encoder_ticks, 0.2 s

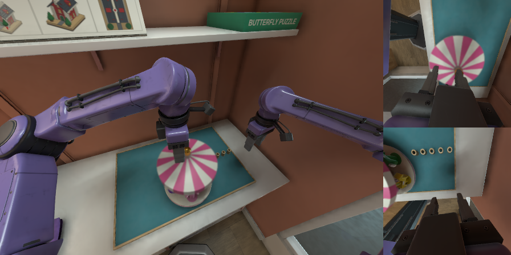R joints 124 55 68 106 -35 -110 52, 483 -245 1020, 0 0 -100, 50 -86 0, 48. L joints 109 28 106 109 -14 -137 -119, 369 46 1116, 1 1 -100, 98 22 1, 43. Torso joints 704. Base. Camera 133 2 1427, 74 2 -67, 2 -100 0
3454,2678,2816,3249,1649,794,2639,48,3285,2370,3254,3285,1892,487,692,43,704,0,0,2048

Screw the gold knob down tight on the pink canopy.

3452,2679,2816,3249,1646,796,2638,48,3297,2409,3267,3363,1924,504,727,43,705,0,0,2048
